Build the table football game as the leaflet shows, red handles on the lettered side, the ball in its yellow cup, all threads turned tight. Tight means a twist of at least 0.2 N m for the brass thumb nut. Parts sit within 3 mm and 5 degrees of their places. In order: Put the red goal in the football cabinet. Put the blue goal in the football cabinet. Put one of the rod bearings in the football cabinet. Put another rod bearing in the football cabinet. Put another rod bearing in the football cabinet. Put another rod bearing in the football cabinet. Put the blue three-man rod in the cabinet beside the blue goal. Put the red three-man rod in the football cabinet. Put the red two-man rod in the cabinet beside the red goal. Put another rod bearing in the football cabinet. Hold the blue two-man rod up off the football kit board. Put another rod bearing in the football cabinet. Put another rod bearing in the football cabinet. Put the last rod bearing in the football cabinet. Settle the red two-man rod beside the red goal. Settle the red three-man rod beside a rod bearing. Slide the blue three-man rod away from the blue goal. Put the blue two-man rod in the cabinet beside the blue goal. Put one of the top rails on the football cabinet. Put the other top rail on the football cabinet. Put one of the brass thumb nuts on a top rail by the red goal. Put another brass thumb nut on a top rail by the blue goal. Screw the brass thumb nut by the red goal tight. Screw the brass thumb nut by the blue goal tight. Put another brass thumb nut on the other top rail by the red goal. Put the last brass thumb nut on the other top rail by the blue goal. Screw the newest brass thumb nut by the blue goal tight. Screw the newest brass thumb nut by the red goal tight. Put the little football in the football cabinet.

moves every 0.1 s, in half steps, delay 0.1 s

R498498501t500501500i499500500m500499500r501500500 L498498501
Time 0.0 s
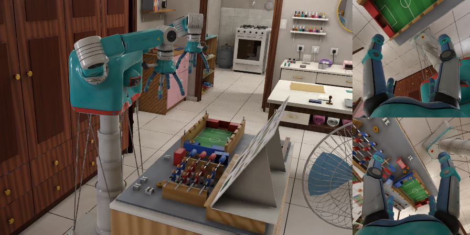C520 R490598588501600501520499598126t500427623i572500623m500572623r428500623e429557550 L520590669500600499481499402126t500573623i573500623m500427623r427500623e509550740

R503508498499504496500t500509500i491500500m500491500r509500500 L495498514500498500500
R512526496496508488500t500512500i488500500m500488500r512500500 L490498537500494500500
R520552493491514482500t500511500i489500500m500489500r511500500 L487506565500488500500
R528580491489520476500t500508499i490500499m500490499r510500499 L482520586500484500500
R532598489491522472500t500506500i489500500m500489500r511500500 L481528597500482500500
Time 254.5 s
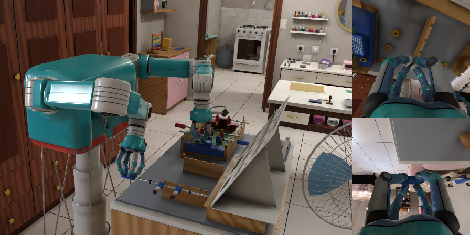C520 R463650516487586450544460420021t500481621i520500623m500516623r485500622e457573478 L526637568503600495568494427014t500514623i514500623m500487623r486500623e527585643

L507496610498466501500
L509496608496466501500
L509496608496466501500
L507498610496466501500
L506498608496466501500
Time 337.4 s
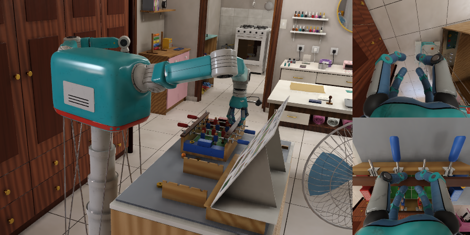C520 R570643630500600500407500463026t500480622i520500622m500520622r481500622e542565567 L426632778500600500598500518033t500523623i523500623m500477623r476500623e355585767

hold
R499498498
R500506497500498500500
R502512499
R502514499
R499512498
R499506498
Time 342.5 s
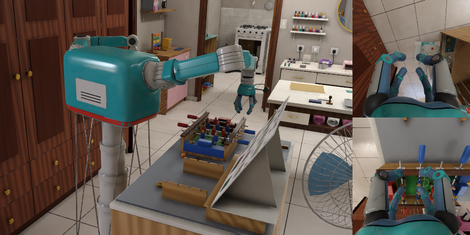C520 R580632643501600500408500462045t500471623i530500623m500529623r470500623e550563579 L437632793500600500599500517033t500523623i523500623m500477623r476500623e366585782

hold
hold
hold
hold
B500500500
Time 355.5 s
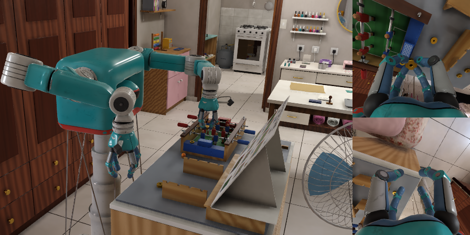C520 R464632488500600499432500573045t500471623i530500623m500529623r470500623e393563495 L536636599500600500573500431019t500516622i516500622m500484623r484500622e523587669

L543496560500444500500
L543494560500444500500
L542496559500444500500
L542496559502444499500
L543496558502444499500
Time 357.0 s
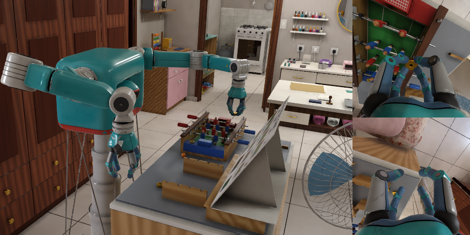C520 R464632488500600499432500573045t500471623i530500623m500529623r470500623e393563495 L573636647500600500568500574019t500516622i516500622m500484623r484500622e529587704

L543498560499444498500
L542500559500444497500
L542502556502446499500
L532516543500458500500
L519526528500470500500t500485492i479501488r520501488
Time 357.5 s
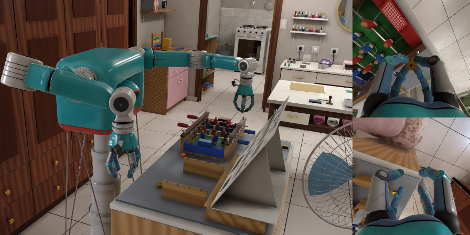C520 R463632488500600499432500573045t500471623i530500623m500529623r470500623e393563495 L585637662500600500523500597019t500516622i516500622m500484623r484500622e528587708

L508520514502484499500
hold
hold
L497496500
L498498501498500501500
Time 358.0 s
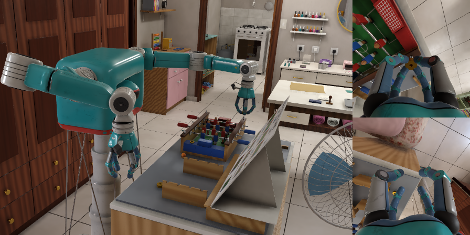C520 R463632488500600499432500573045t500471623i530500623m500529623r470500623e393563495 L586641665500600500513500599019t500516622i516500622m500484623r485500622e528589708

L498504501497500502500
L498508501497500502500
L498508501
L498506501498500501500
L498506501
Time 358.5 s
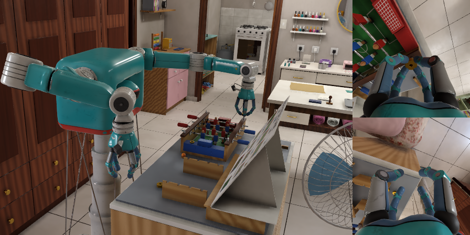C520 R464632488500600499432500573045t500471623i530500623m500529623r470500623e393563495 L586643665499600498513502599019t500516622i516500622m500484623r485500622e528590708

L498504501
L498504501
Lt500487494i482501491m501519490r517501491
Lt500489495i485501493m501516492r514501493
Li485501493m501516492r514501493
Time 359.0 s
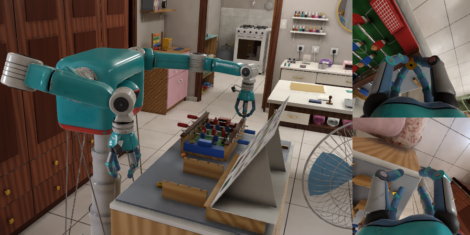C520 R464632488500600499432500573045t500471623i530500623m500529623r470500623e393563495 L587644665498600498513502599019t500516623i516500622m500484623r485500622e528591708

R500496503500498500500t500505500i495500500m500495500r503500501 Li485501493m501516492r514501493
R508488517500486500500t500506500i494500500m500494500r504500501 Li485501493r514501493
R518480534500472500500r505500500 Li484501492m501516492r514501492
R529482551500458500500t500502499i497500499m500497499r503500499 Li484501492m501516492r514501492
R534490562500448500500i499500500m500499500r503500500 Li484501492m501516492r514501492
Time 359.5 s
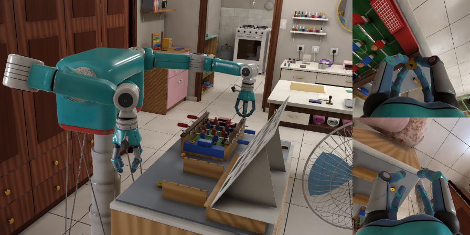C520 R466630493500600499422500563034t500476623i525500623m500524623r474500623e394563494 L587644665499600498513502599020t500516623i516500623m500484623r484500622e528591708

R537494565500444500500r502500500 Li485501492m501516492r514501493
R537494565500444500500 Li485501492m501516492r514501493
R537496565500446500500t500500501 Li484502492m501516492r514501493
R538498567500444500500 Li485502492m501516492r514501493
R538500567501444502500 Li485502492m501516492r514501493
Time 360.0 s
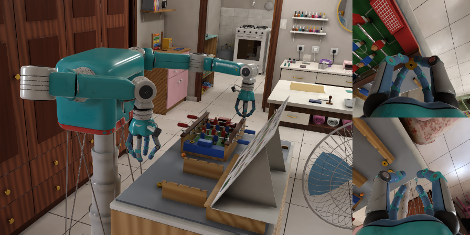C520 R476629510500600499401500516034t500476623i524500623m500524623r476500623e405569490 L587644665499600498513502599020t500516623i516500623m500484623r484500622e528591708

R537500565503446500500 Li485502492m501516492r514501493
R537502565502446499500 Li485502492m501516492r514502493
R534508565500446500500 Li485502492m501516492r514502493
R531524557500450500500e561522504 Li485502492m501516492r514502493
R525542546500456500500e552524506 Li485502492m501516492r514502493
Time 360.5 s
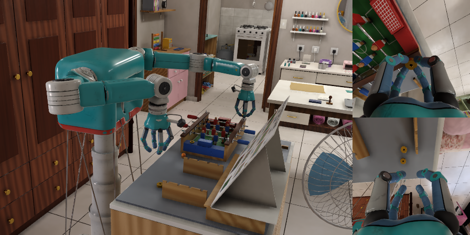C520 R487631527500600500406499466034t500476624i524500623m500524623r476500623e423577489 L587644665499600498513502599020t500516623i516500623m500484623r484500622e528591708

R514556529500472500500e535534504 L497496500i485502492m501516492r514502493
R504566512500486500500 Li485502492m501516492r514502493
R500568503500492497500 Li485502492m501516492r514502493
R497568500500494497500 Li485502492m501516492r514502493
R497570500500494500500 Li485502492m501516492r514502493
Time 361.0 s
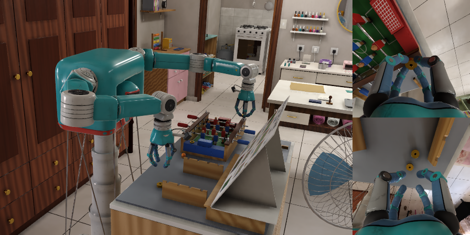C520 R490650532500600500415500447034t500476624i524500623m500524623r476500623e431587490 L587644665499600498513502599020t500516623i516500623m500484623r484500622e528591708

R497566500500496500500 Li485502492m501516492r514502493
R498554501500496500500 Li485502492m501516492r514502493
R497540500 Li485502492m501516492r514502493
R497522500 Li485502492m501516492r514502493
Li485502492m501516492r514502493
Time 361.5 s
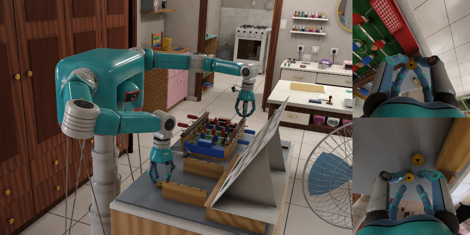C520 R490663532499600500417500444034t500476624i524500623m500524623r476500623e433594490 L587644665498600498513502599020t500516623i516500623m500484623r484500622e528592708

Li485502492m501516492r514502493
Li485502492m501516492r514502493
Li485502492m501516492r514502493
Li485502492m501516492r514502493
Li485502492m501515492r514502493
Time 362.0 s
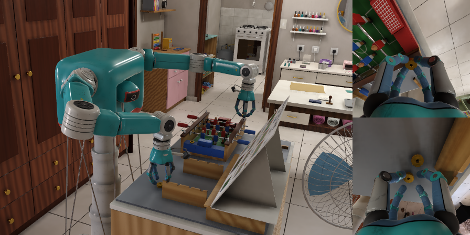C520 R490663532500600500417500445034t500476624i524500623m500524623r476500623e433594490 L587644665498600498513502599020t500516623i516500623m500484623r484500622e528592708

R496496501 Li485502492m501515492r514502493
Li485502492m501515492r514502493
Li485502492m501515492r514502493
Li485502492m501515492r514502493
Lt500488494i485502492m501515492r514502493
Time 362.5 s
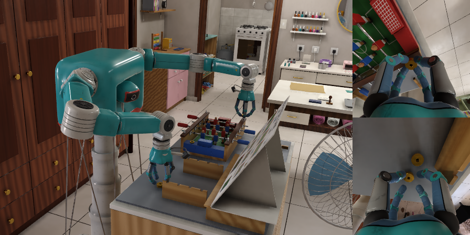C520 R489663532500600500417500445034t500476624i524500623m500524623r476500623e432594490 L587644665498600498513502599020t500516623i516500623m500484623r484500622e528592708

R498498501500492500500 Li485502492m501515492r514502493
R500500503499480498500 Li485502492m501515492r514502493
R498500504499470498500 Li485502492m501515492r514502493
R497500502500468500500 Li485502492m501515492r514502493
R497500502500468500500 Li485502492m501515492r514502493
